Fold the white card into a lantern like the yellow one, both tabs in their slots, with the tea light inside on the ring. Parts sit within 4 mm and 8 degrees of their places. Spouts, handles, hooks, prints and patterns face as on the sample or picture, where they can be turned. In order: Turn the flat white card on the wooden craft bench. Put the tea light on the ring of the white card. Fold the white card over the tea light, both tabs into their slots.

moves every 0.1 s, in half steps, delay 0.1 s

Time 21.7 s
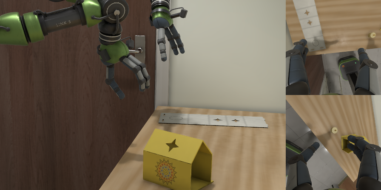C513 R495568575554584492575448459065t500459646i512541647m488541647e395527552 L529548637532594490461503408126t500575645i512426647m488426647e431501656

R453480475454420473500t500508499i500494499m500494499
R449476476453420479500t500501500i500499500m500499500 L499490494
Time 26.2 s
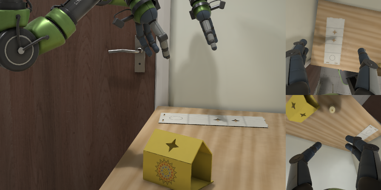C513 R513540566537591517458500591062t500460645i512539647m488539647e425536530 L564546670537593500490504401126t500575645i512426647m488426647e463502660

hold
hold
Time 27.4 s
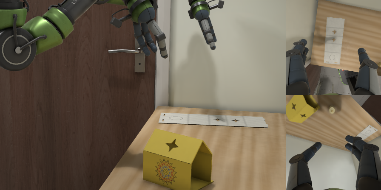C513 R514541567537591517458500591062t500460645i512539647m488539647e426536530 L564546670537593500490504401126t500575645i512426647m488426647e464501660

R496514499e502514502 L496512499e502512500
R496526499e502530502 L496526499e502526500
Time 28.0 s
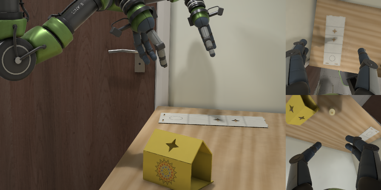C513 R513549567537591517458500591062t500460645i512539647m488539647e425543530 L564555670537593500490504401126t500575645i512426647m488426647e463509660

R498564500e498556500 L496562497e502554500
R496558499e500556500 L496558497e502552500
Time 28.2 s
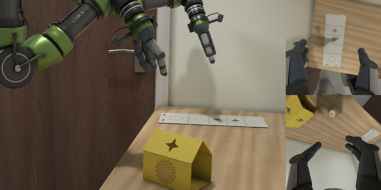C513 R513555567537591517458500591062t500460645i512539647m488539647e425548530 L564560670537593500490504401126t500575645i512426647m488426647e463514660

R498554500e502556502 L496552499e502552500
R498552500e504556503 L498552500e504550501
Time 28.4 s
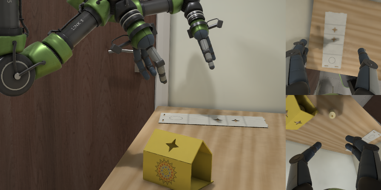C513 R513559567537591517458500591062t500460645i512539647m488539647e425552530 L564565670537593500490504401126t500575645i512426647m488426647e463519660

R498554498e504556503 L498552500e504552501
R498554498e504556503 L498552500e504552501
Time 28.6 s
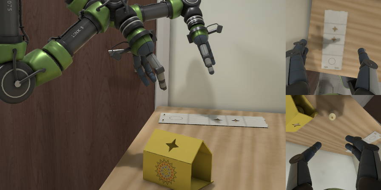C513 R513564567537591517458500591062t500460645i512539647m488539647e425557530 L564569670537593500490504401126t500575645i512426647m488426647e463523660

R498554498e502556502 L498554500e504552501
R498554500e502556502 L498554500e502552500
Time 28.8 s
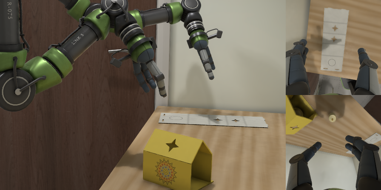C513 R513569567537591517458500591062t500460645i512539647m488539647e425562530 L564575670537593500490504401126t500575645i512426647m488426647e463528660

R498552500e504556503 L498552500e504552501
R498552500e504556503 L498552500e504552501
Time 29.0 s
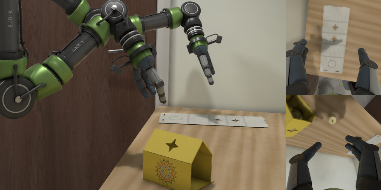C513 R513574567537591517458500591062t500460645i512539647m488539647e425566530 L564579670537593500490504401126t500575645i512426647m488426647e463532660

R498552500e504556503 L498552500e504552501
R498554500e502556502 L498554498e502552500
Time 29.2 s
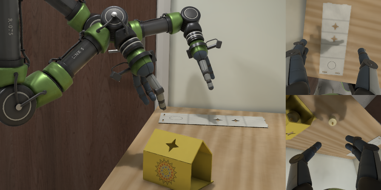C513 R513578567537591517458500591062t500460645i512539647m488539647e425571530 L564584670537593500490504401126t500575645i512426647m488426647e463537660

R498556500e502556502 L498554498e502552500
R498554500e502556502 L498552498e502552500
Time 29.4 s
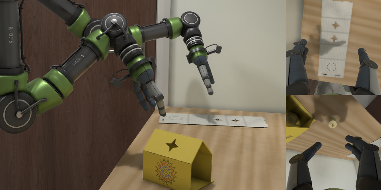C513 R513583567537591517458500591062t500460645i512539647m488539647e425575530 L564588670537593500490504401126t500575645i512426647m488426647e463541660

R498556500e502556502 L498554500e502552500
R498554500e502556502 L498552500e502552500
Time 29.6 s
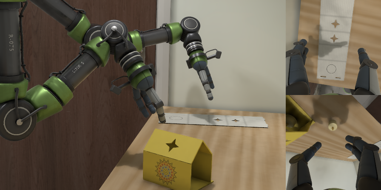C513 R513587567537591517458500591062t500460645i512539647m488539647e425580530 L564593670537593500490504401126t500575645i512426647m488426647e463545660

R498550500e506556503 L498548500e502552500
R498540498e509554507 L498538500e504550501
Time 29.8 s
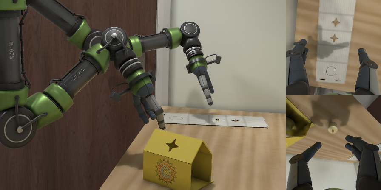C513 R513591567537591517458500591062t500460645i512539647m488539647e425584530 L564596670537593500490504401126t500575645i512426647m488426647e463550660

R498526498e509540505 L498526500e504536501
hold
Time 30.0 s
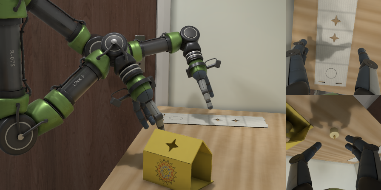C513 R513594567537591517458500591062t500460645i512539647m488539647e426588530 L564599670537593500490504401126t500575645i512426647m488426647e464554660

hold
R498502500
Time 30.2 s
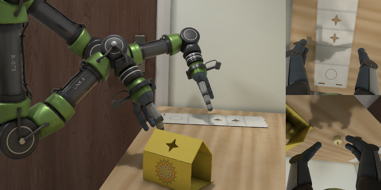C513 R513594567537591517458500591062t500460645i512539647m488539647e426589530 L564599670537593500490504401126t500575645i512426647m488426647e464555660

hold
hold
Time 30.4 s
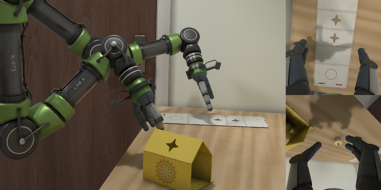C513 R513594567537591517458500591062t500460645i512539647m488539647e426589530 L564599670537593500490504401126t500575645i512426647m488426647e464555660

hold
R513498510500496500500t500502500i500498500m500498500 L498514498
R531496525500490500500t500503500 L498530498
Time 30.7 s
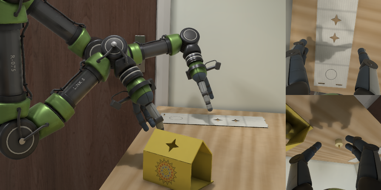C513 R514594567537591517457500591062t500460645i512539647m488539647e426589531 L564600670537593500490504401126t500575645i512426647m488426647e464555660

R558496545500482500500t500512499i500491499m500491499 L498550498
R578498559500478500500t500503500i500498500m500498500 L500562498500502498500
